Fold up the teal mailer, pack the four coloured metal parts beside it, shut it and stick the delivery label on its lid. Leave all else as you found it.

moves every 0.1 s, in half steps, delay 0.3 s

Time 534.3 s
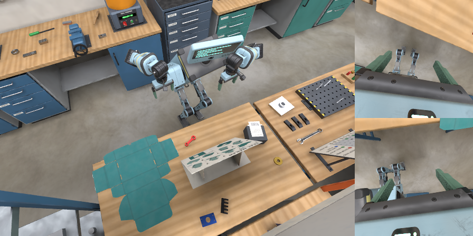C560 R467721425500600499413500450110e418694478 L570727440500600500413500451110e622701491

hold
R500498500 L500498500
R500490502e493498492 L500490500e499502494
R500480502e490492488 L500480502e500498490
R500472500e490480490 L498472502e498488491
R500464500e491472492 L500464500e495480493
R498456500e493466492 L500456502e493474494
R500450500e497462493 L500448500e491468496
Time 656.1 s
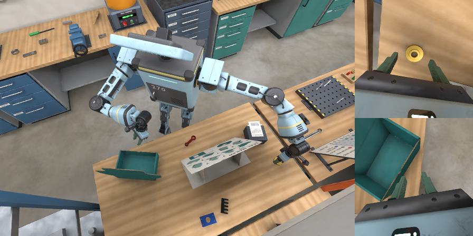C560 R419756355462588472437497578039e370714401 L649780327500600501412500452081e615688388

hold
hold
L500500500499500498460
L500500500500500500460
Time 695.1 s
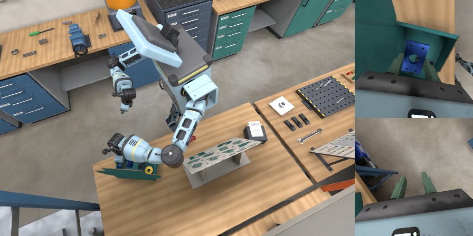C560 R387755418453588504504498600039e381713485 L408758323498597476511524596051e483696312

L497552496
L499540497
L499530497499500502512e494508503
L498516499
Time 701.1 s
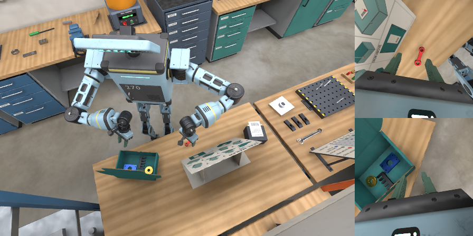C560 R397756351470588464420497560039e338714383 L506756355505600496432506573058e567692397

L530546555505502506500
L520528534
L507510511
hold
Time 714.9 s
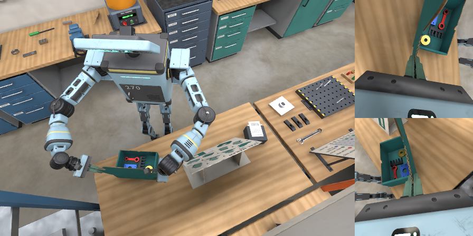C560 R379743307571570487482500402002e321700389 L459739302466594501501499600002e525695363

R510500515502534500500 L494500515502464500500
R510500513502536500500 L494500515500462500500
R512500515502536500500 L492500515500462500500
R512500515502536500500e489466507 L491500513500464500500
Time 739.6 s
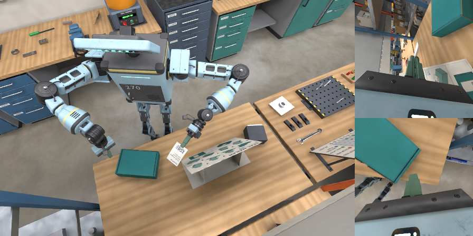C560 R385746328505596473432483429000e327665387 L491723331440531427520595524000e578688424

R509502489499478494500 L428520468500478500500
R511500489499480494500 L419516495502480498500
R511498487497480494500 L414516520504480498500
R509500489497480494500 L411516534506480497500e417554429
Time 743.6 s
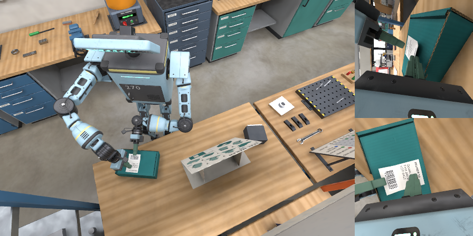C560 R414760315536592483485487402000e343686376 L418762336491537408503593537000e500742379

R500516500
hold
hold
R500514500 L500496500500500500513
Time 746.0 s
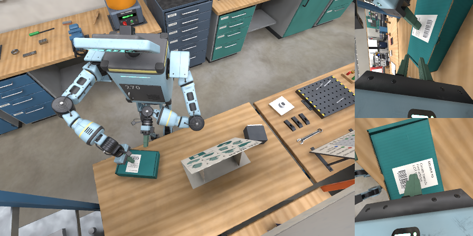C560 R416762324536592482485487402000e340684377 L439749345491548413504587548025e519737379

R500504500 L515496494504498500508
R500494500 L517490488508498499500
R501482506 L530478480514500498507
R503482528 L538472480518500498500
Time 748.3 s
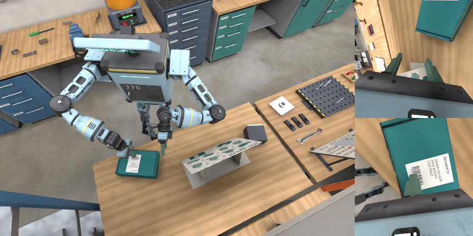C560 R417764333536592482485487402000e337682378 L468733331494577436507564576060e543717379

R453446507502500500528e457466525
R437444511e446464534
R429444512500500500517
R427442512
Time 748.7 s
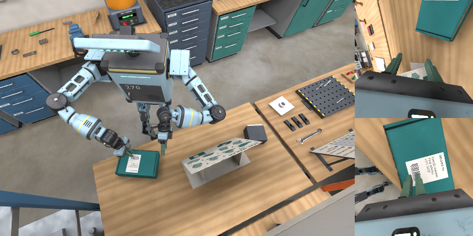C560 R413758334535592482485487402014e333678381 L468733331494577436507564576060e543717379

R425444513500500502516
R425444513
R431446512e454480552
R459468509
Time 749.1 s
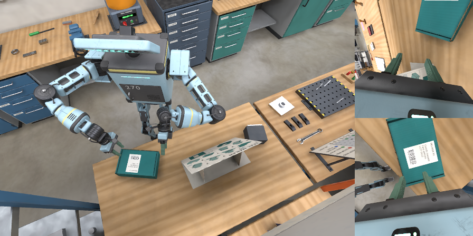C560 R398745337536592482485487402045e320672390 L468733331494577436507564576060e543717379

hold
hold
hold
R500500498
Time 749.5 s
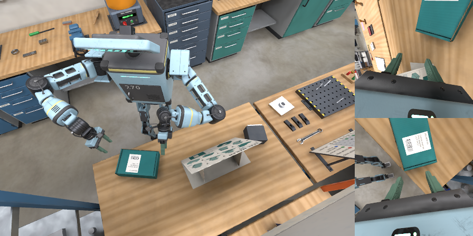C560 R385734340536592482485486402060e310668400 L467732331494576436507564576060e543716379

hold
hold
L500500500
hold
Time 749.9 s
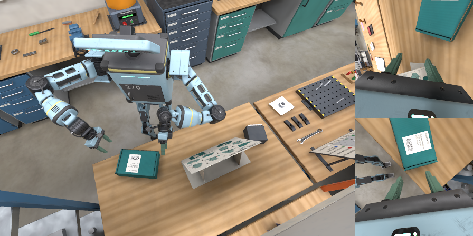C560 R385734340535592482485487402060e310668400 L468733331494577436507564576060e543717379

hold
hold
hold
hold
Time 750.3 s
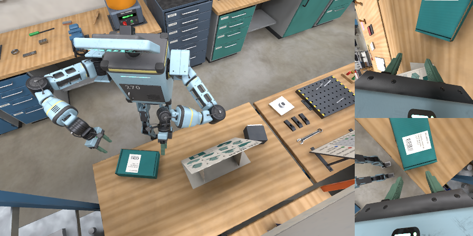C560 R385734340535592482485487402060e310668400 L468733331494577436507564576060e543717379

hold
hold
hold
hold
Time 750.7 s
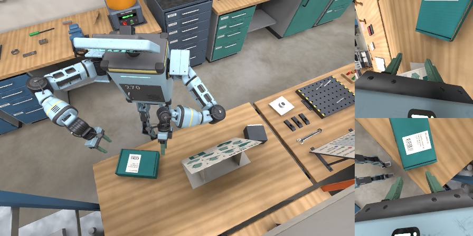C560 R385734340535592482485487402060e310668400 L468733331494577436507564576060e543717379

done
